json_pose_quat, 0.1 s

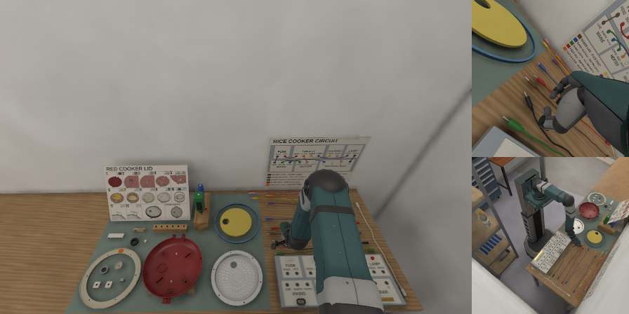R 562 7 49, 1 -9 -100, 99 11 0, 12, tips 18 28 106, 18 66 108, 6 43 74. Base. Camera 24 182 1026, 74 8 -66, 10 -99 0
{"arm": {"position": [0.562, 0.007, 0.049], "rotation": [0.034, 0.667, 0.744, -0.029], "gripper": 0.012, "thumb": [0.018, 0.028, 0.106], "index": [0.018, 0.066, 0.108], "middle": [0.006, 0.043, 0.074]}, "base": [0.000, 0.000, 0.000]}

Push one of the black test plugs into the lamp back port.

{"arm": {"position": [0.561, 0.009, 0.047], "rotation": [0.020, 0.685, 0.728, -0.015], "index": [0.018, 0.067, 0.107], "middle": [0.006, 0.044, 0.075]}}
